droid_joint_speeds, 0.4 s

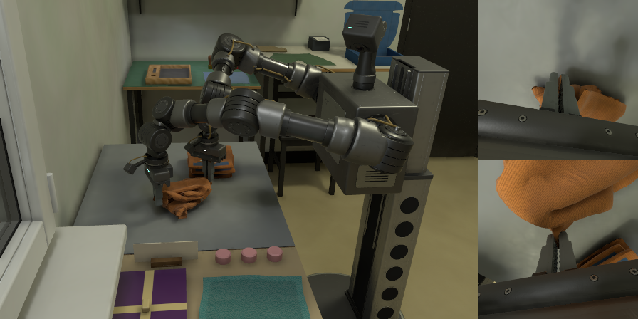R joints 111 9 -116 100 -65 17 -55, 507 -84 62, 0 0 -100, 82 -57 0, 6. L joints 105 -11 -135 43 -64 44 -13, 667 64 64, 1 0 -100, 32 -95 0, 3. Torso joints 581. Base. Camera 584 1256 770, -12 -89 -43, -99 12 3

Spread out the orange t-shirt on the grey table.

[0.17, 0.09, 0.04, 0.09, -0.05, 0.13, -0.23, 0.94, 0.16, 0.25, 0.42, 0.39, -0.28, -0.31, 0.48, 1.00, 0.000, 0.000, 0.000, 0.000]
